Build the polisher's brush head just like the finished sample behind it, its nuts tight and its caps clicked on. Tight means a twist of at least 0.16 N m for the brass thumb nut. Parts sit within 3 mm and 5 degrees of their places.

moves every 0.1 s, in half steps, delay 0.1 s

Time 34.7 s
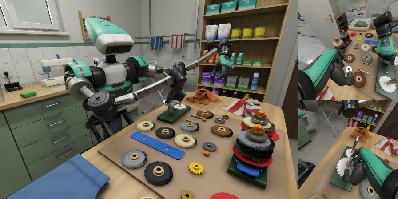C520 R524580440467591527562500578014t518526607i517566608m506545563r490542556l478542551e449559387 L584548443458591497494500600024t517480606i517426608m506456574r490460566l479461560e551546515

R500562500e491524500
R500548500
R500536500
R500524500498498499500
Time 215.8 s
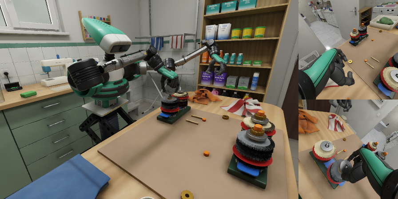C520 R524561440501600509597501476031t516515625i515576625m507545562r490543556l478542551e442524378 L591548466463591480454500589023t516480607i516426608m506457574r490460566l479461560e534540537

R500520500
R500520500
R499516502t501512498i501489498
R499508502t500504500i500496500
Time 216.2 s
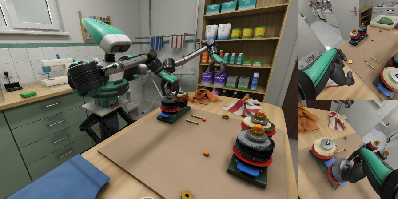C520 R524565440501600509597501476031t516515625i515576625m507545562r490543556l478542551e442526377 L591548466463591480454500589023t516480607i516426608m506457574r490460566l479461560e534540537

R500502500t500499500i500501500
Rt500499500i500501500
Rt500498500i500502500
Rt500498500i500502500
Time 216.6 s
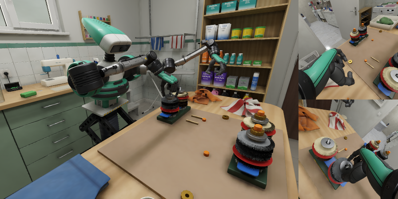C520 R524565440502600509597501476034t515513625i515578626m507545562r490543556l478542551e442526377 L590548466463591480454500589023t516480607i516426608m506457574r490460566l479461560e534540537

Rt500495500i500506500m500499502r500499501l500499501
Rt500495500i500506500m500498506r500500503
Rt500497500m500498507r500498506l501498505
Rm500499507r500499504l501499504
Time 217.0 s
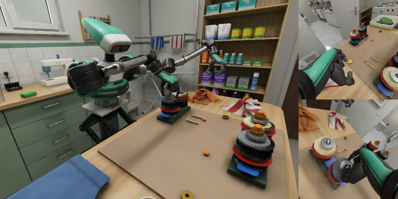C520 R524565440502600509597501476041t515508625i515584626m507543568r490542559l478541552e442526377 L590548466463591480454500589023t516480607i516426608m506457574r490460566l479461560e534540537

Rm500500506r500497504l501499506 Lt501502505i499495507
Rr500498503 Lt503512514i498484515
Rr500499503l500499504 Lt501523517i499474515
Rl500500502 Lt498527510i500476507
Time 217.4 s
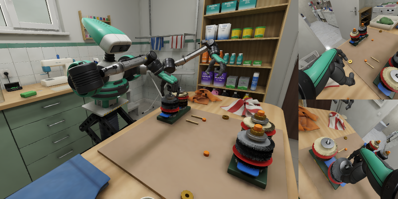C520 R524565440502600509597501476041t515508625i515585626m507543574r490539564l479539559e442526377 L590548466463591480454500589044t519492621i514408623m506457574r490460566l479461560e534540537

Rr500500502l500500501 Lt499520502
Rr500501501 Lt498510499i501495499
hold
hold
hold
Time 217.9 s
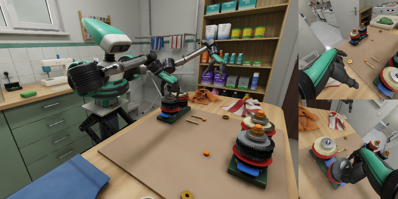C520 R524565440502600509597501476041t515508625i515585626m507543574r490541566l479539560e442526377 L590548466463591480454500589071t515512623i515394624m506457574r490460566l479461560e534540537

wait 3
R497486501e497490501 L502508492502498496500t500496501i500511502
R499470497e496482503 L505520482504496493500t500490501i500517502
R502450480e489482499 L511538467509492489500t500488501i500516501
R504440459e481484494 L517556452510490485500t500487500i500512500
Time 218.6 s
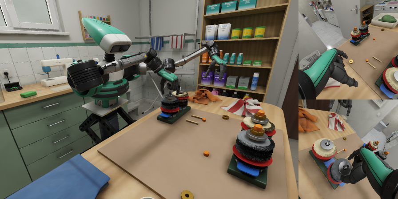C520 R524560438502600509597500476041t515508625i515585626m507543574r490541566l479539560e441523377 L592552462468593482451500587054t516503624i516410626m506457574r490460566l479461560e534541536

R511450426e467492486 L522572439513486480500t499488500i499511500
R516466401 L524574431515484476500t499488500i499510500
R516478388 L525580429516484475500t500488500i500505500
R516480388 L525580429515484476500t500499500
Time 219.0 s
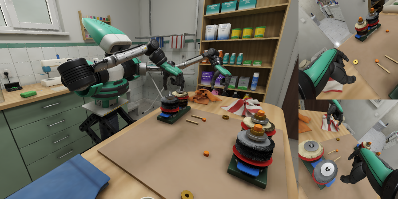C520 R527551420502600509597501476041t515508625i515585626m507543574r490541566l479539560e434524374 L598568449483598490442498582033t515488624i515422626m506457574r490460566l479461560e534546528

R514482396 L524574436513486477500t501496500i501507499m500500499r500500499l500500499
R512484408 L522566444512488479500t500498500i500502500m500500501r499500500
R510486432 L515548460509490484500t500496500
R507490458 L509530475506492489500i500501500m500500501
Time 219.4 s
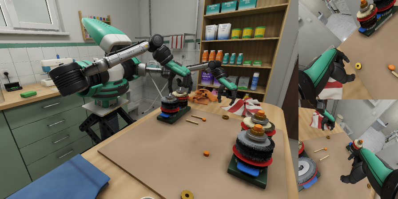C520 R530548400502600509597501476041t515508625i515585626m507543574r490541566l479539560e430526372 L602582438497600498436499576029t515485624i515425625m506457574r490460566l479461559e531548518

R503496481 L506514489t500498500i500499500
R500498496 Lr501500500
hold
Ll500500501
hold
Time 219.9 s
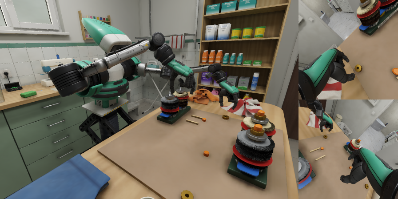C520 R530547398502600509597500476041t515508625i515585626m507543574r490541566l479539560e429526372 L603584436500600500434500575027t515483624i515424625m506457575r490460566l478461559e531548516

L498506499
L497516496
L496532495501500498500
L493544492
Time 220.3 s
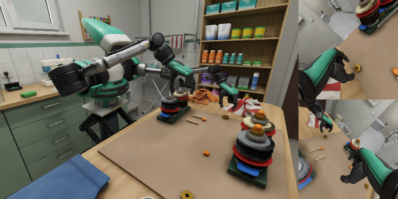C520 R530547398502600509597500476041t515508625i515585626m507543574r490541566l479539560e429526372 L603588436500600500434500575027t515483624i515424625m506457575r490460566l478461560e531550516

L495548493
L497544494
L497534496
L498522499
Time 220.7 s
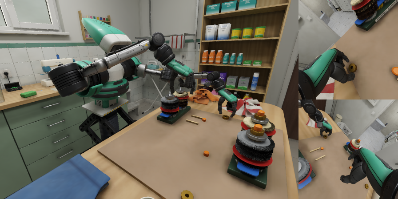C520 R530548398502600509597500476041t515508625i515585626m507543574r490541566l479539560e429526372 L602597435500600500434500575027t515483624i515424625m506457575r490460566l478461560e530554515

L500510500
hold
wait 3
L499502502
L499504502
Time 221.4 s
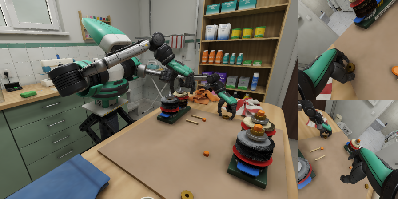C520 R530548398502600509597500476041t515508625i515585626m507543574r490541566l479539560e429526372 L602598434500600500434500575027t515483624i515424625m506457575r490460566l478461560e530555515

L500506500
L500506500
L500500500
hold
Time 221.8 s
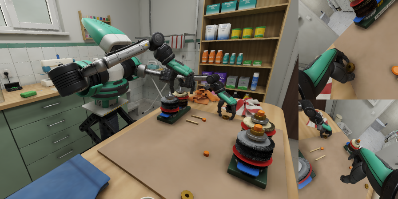C520 R530547398502600509597500476041t515508625i515585626m507543574r490541566l479539560e429526372 L602599435501600500434500575027t515483624i515424625m506457575r490460566l478461560e530555515

hold
hold
hold
hold
L497496501
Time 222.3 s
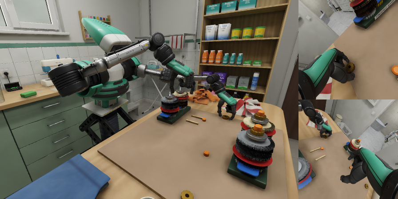C520 R530547398502600509597500476041t515508625i515585626m507543574r490541566l479539560e429526372 L602599435500600500434500575028t515483624i515424625m506457575r490460566l478461560e530555515

L497494501t500497500i500503500
Lt500495500i500505500
Lt500495500i500505500
Lt500495500i500505500
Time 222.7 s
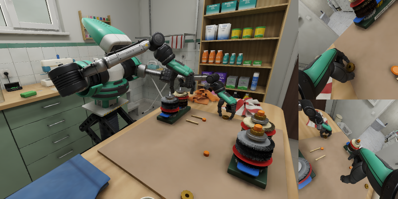C520 R530548398502600509597500476041t515508625i515585626m507543574r490541566l479539560e429526372 L602598435500600500434500575023t515480625i515427625m506457575r490460566l478461560e530555516

Lt500496500i500505500
Lt500496500i500501500
Lt500500499i500501500
Lt500495499i500507499m500500499l501500499
Lt500489497i501512497m500500497r500500497l501500497
Lt501485497i502515496
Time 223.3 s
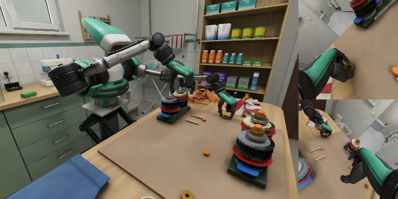C520 R530548398502600509597500476041t515508625i515585626m507543574r490541566l479539560e429526372 L602598435501600500434500575017t515476624i515431626m506457574r490460566l479461559e530555516

Lm500500497r500500497l501500497
L500496500m500500497r500500497l501500497
L500486500m500500497
L497470501m500500497r500500497l500500498
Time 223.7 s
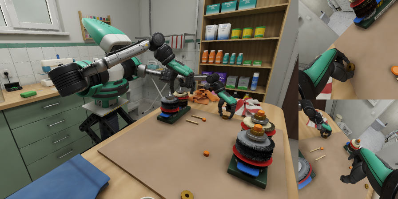C520 R530548398502600509597500476041t515508625i515585626m507543574r490541566l479539560e429526372 L602598435500600500434500575016t515475624i516432625m507457570r491460561l480461555e530555516

L490454506m500500497r499500497l500500498
L481442510500498500500
L469444515500486500500m500500497r500499498l500499498
L457450520500474500500
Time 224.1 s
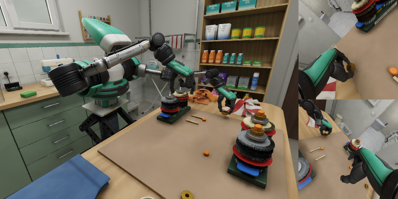C520 R530548398502600509597500476041t515508625i515585626m507543574r490541566l479539560e429526372 L599588436501600500433501574016t515475624i516432625m507457566r490461558l479461553e532553521

L443452528502466501500
L431444533501462503500m500499498r499499499l500499499
L426438535501460503500
L424438534502460501500e505478528
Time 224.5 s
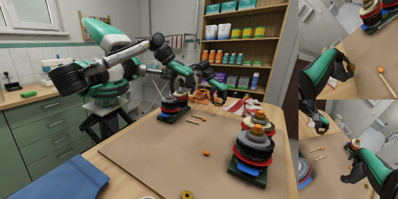C520 R530548398502600509597500476041t515508625i515585626m507543574r490541566l479539560e429526372 L587577441501600499417501555016t515475624i516432625m507456564r490459557l479459552e533552532

L424438534502460501500m500499499r500498499l500499499e505474516
L426438535501460503500e503476506
L426438535501460503500e503476499
L427438533502460501500e502470492
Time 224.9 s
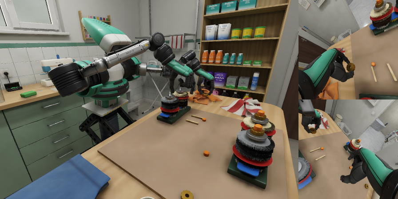C520 R530548398502600509597500476041t515508625i515585626m507543574r490541566l479539560e429526372 L571564448501600499404501529017t515475624i516432625m507455562r490457556l478458551e534548535

L430440532502462501500e501462489
L436446529503466504500e501458489
L454460520503476504500e500452496
L473476512504484502500e499454502
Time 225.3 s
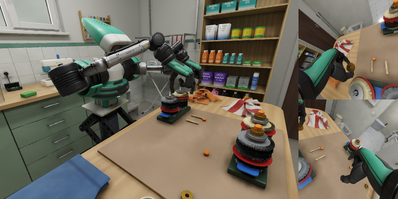C520 R530547398502600509597500476041t515508625i515585626m507543574r490541566l479539560e429526372 L559553454501600499400501505017t515475624i516432625m507455562r490457556l478458551e534542534

L487488507502492501500e499468506
hold
hold
hold
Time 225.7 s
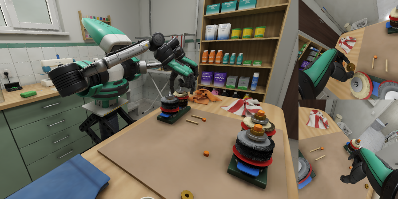C520 R530548398502600509597500476041t515508625i515585626m507543574r490541566l479539560e429526372 L555550456501600500400501498017t515475624i516432625m507455562r490457556l478458551e534536534

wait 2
L498498499
hold
Lt502485496
hold
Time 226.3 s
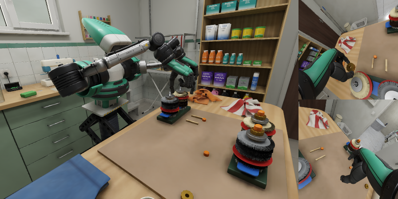C520 R530548398502600509597500476041t515508625i515585626m507543574r490541566l479539560e429526372 L555550456500600500400500498017t515475624i516432625m507455562r490457556l478458551e534536534

hold
L493500505
L483504511e499494513
L469508519e499486527
